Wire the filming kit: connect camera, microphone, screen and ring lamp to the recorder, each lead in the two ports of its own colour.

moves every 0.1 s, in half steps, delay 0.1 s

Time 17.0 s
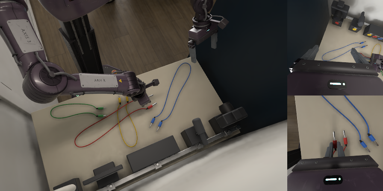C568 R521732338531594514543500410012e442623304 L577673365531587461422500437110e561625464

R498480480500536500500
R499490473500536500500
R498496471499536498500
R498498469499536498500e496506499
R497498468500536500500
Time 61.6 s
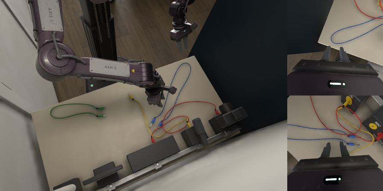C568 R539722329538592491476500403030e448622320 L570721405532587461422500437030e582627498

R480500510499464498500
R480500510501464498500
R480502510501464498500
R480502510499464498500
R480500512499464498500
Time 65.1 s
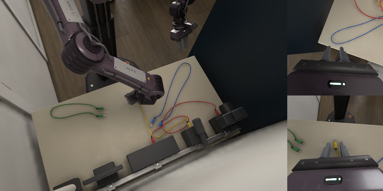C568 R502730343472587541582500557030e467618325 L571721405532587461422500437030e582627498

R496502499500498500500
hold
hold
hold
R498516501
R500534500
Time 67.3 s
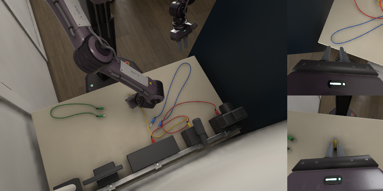C568 R502742342471587540581500559010e471628331 L571721405532587461422500437030e582627498

R499464502500508500500
R501462502500518500500
R499468504500530500500
R501470504502536499500
R502470501502536499500
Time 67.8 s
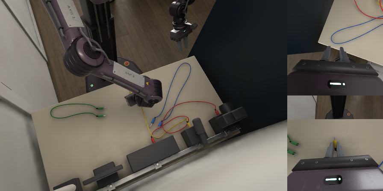C568 R503735343477587544588500547010e464624325 L571721405532587461422500437030e582627498

R502472501500536500500
R504476499500538500500
R507482496500538500500
R512488492499536498500
R514494490501536498500
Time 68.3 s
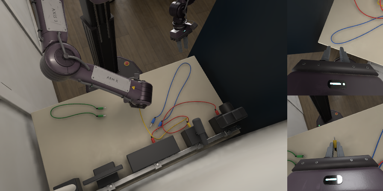C568 R505728342495587549600500509010e447624320 L570721405532587461422500437030e582627498

R515498487502536499500
R517498485500536500500
R517498485500538500500
R517498485500538500500
R517500485499536498500
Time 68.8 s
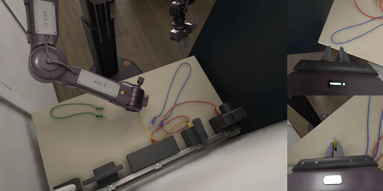C568 R510727338511587549597500477010e440626319 L570721405532587461422500437030e582627498

R517500485499536498500
R516498483500538500500
R516498483500538500500
R516498483499536498500
R514498484500536500500
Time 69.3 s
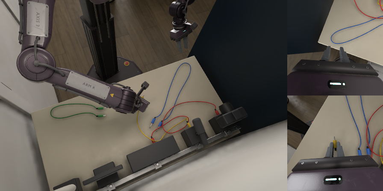C568 R515728333530587540581500441010e430630321 L570721405532587461422500437030e582627498

R516498483500536500500e487504504
R516498483499536498500
R514500484500536500500
R514500484500538500500
R515498481500538500500
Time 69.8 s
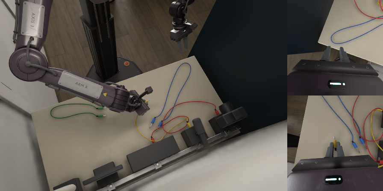C568 R520727328541586529558500419010e426631322 L570721405532587461422500437030e582627498

R515498481500536500500
R514498484499536498500
R514498482498536499500
R513498480498536501500
R514498482500538500500
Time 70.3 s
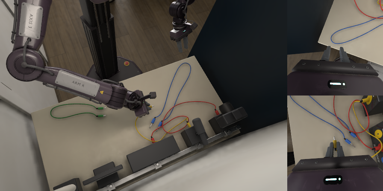C568 R524727323549586512526500403010e423635324 L570721405532587461422500437030e582627498

R514498482500538500500
R514498482500536500500e509508502
R512498482500536500500e511508501
R512498482499536498500e512512505
R512498482500536500500e514512506
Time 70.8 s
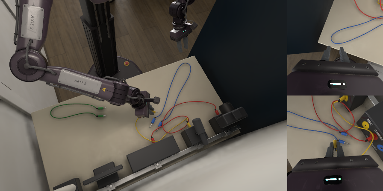C568 R528727317550587495490500401010e424637325 L570721405532587461422500437030e582627498

R511498480500538500500e518514505
R510500483500538500500
R509500481498536501500
R509498481498536501500
R509498481499536498500
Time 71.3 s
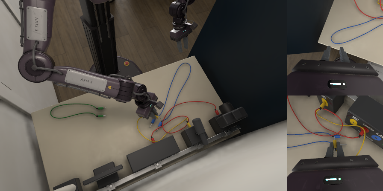C568 R532727312545587477455500411010e428641326 L570721405532587461422500437030e582627498

R510500483499536498500
R509502479500538500500
R507506479500538500500
R504510478500536500500e539514512
R504512476500536500500
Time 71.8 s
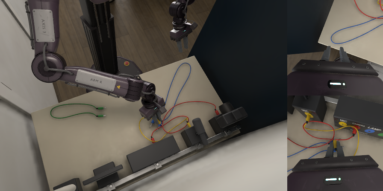C568 R535728306534586463426500432010e435647330 L570721405532587461422500437030e582627498

R506512476500534500500
R504514476500532500500
R506508471498524501500
R509502473500514500500
R505498482
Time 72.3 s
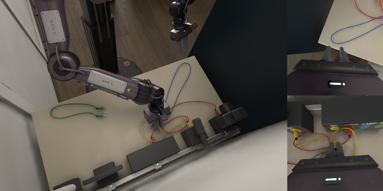C568 R537732298520587454409500459010e446650334 L570721405532587461422500437030e582627498

hold
hold
hold
hold
hold
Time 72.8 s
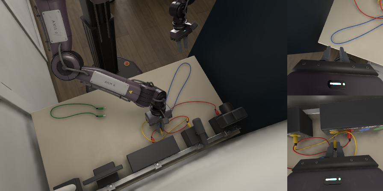C568 R538732296520587454408500460010e447650334 L570721405532587461422500437030e582627498

hold
hold
R500498500
hold
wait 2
R498500494500502500500
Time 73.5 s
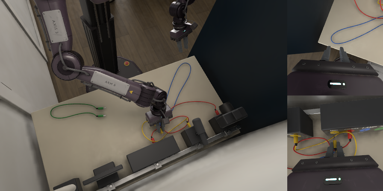C568 R538732296520587454409500460010e447650334 L571721405532587461422500437030e582627498

R503502487
R504500486
R503498487
R503498489
R502498491
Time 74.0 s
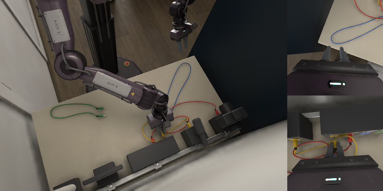C568 R540733293519587454408500461010e449650334 L571721405532587461422500437030e582627498

hold
hold
R503496489
R509494479
R509494474
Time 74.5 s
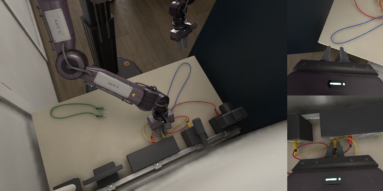C568 R541733291519587455408499460010e452649334 L570721405532587461422500437030e582627498

R511492472497502497500
R509492473
hold
R507492479
hold
hold
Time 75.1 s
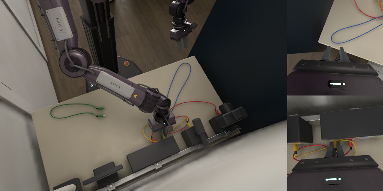C568 R541732290518588456408499460010e454648335 L570721405532586461422500437030e582627497

R504494484
R502496491
R499496496e495496495
R496498501e495496495
R497498503
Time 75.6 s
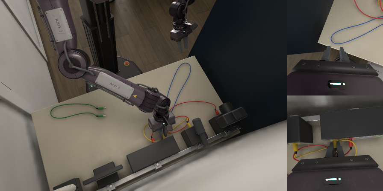C568 R541733290519587455408500461010e453648334 L571721404532587461422500437030e582627497

hold
hold
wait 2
R497496503
hold
R495496505
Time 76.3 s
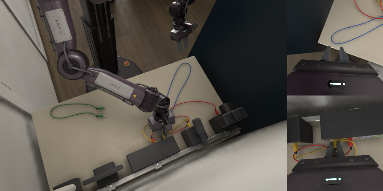C568 R541733290520587454408500461010e452648334 L571721405532587461422500437030e582627498

hold
hold
R497496503
hold
hold
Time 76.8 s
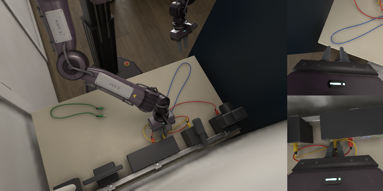C568 R541733290520586454408500461010e451648334 L570721405532587461422500437030e582627498

hold
R497496503500500500520
hold
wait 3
R496500499
R493496504
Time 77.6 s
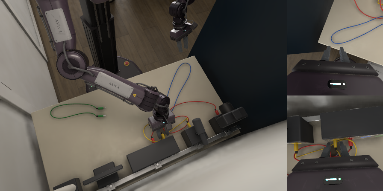C568 R541732290520586454408500461030e452648334 L570721405532587461422500437030e582627498

R489484520
R482470538
R475456553
R473454553
R477460544
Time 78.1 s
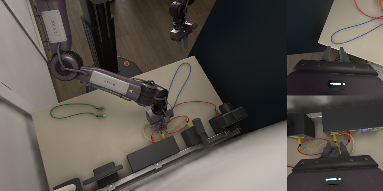C568 R538726298520586454408500461030e445650333 L571721405532587461422500437030e582627498

R483474530
R491488513
hold
hold
hold
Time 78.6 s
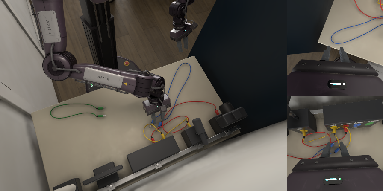C568 R534720304520586454408500461030e440651334 L570721405532587461422500437030e582627498

hold
hold
R498498501
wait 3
R496500501500498500500
R493504506504496501500
R489510513509490502500
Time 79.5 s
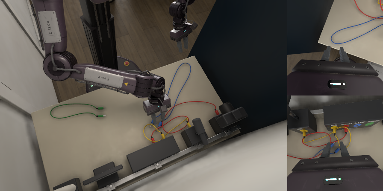C568 R535721304520587454408500460030e440651334 L571721405532587461422500437030e582627498

R481516522511484503500e482514511
R474522526513480503500e471524521
R466524528517476501500e463526523
R461522530519470501500e458526526
R454522529518466497500e451528532
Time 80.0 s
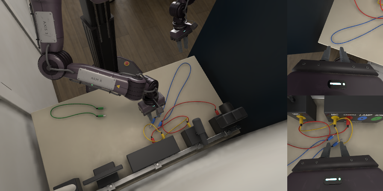C568 R529726310524592468416504446030e433656338 L570721405532587461422500437030e582627498

R442520524515464496500e444526537
R433516521513462494500e439522540
R425512515510460491500e435516543
R418506511506458490500e433512544
R410500505499458490500e433506544
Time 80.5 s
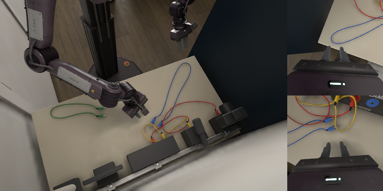C568 R513731317536593492440516421030e416662349 L570721405532587461422500437030e582627498

R407496501495460489500e433500544
R406492497490462488500e435492543
R405486495489462489500e440488540
R410482496487464491500e447484534
R416480497486466494500e452482530
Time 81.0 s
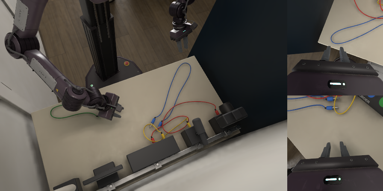C568 R488729317546589503476515404030e397661361 L570721405532587461422500437030e582627498

R425478498486470496500e458480526
R435480499486474496500e464480520
R450482499489478497500e471484516
R463484500491484498500e480488510
R475488501494490500500e487492506
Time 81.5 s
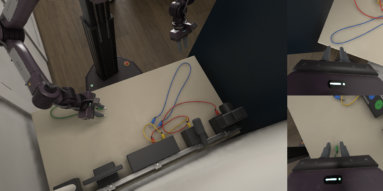C568 R468724316550587505504503400030e386656368 L570721405532587461422500437030e582627497

hold
R497498503500498500500
hold
hold
hold
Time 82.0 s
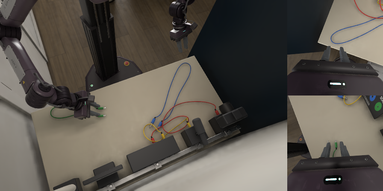C568 R465722316550587505509500400030e384655369 L570721405532587461422500437030e582627498

hold
hold
R501500502
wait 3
R498516501
R498538501
R500556500498500499500
R500566500
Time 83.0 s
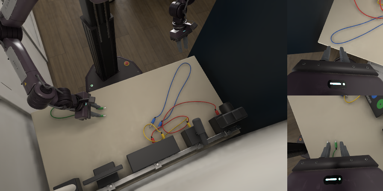C568 R465727316550587505509501400030e385656369 L570721405532587461422500437030e582627498

R498558501
R498544501
R499530502
R499520502
R499508502
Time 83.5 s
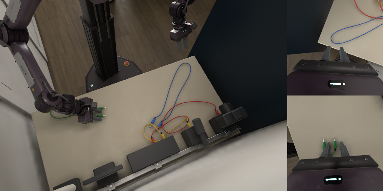C568 R465741315550586504509500400030e388659370 L570721405532587461422500437030e582627498

hold
hold
R500498500500502500470
hold
R499500502500500500500
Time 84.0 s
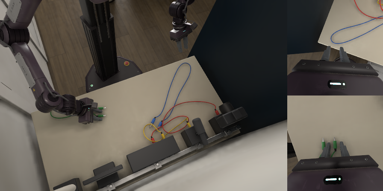C568 R465742315550586504508500400030e389659370 L570721405532587461422500437030e582627498

hold
hold
hold
hold
hold
R500478500500502500500
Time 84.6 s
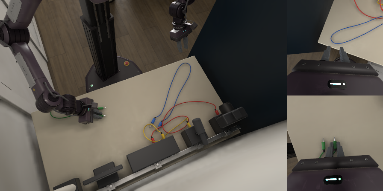C568 R465742316550586504508500400010e389659370 L570721405532587461422500437030e582627498

R500458500500506500500
R499446498500516500500
R498444494500526500500
R499454482500532500500
R502470470499534498500e509512518
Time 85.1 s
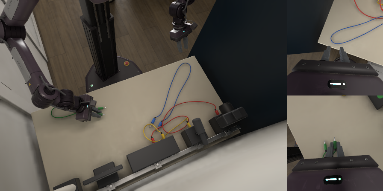C568 R465732314550587498496500400010e385657373 L570721405532587461422500437030e582627498

R503486460499534498500
R503494451500536500500
R502498448500536500500
R501500450500534500500
R501498450498534501500
